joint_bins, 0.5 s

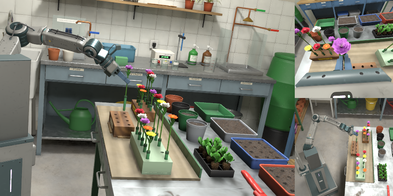R joints 36 58 -94 107 88 39 142, -46 -611 229, -39 -68 -62, -87 49 0, 5. Torso joints 509. Base. Camera -1358 470 637, 70 -66 -27, -65 -75 13

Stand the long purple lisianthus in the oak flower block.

130 130 131 127 131 126 128 14 128 128 128 128
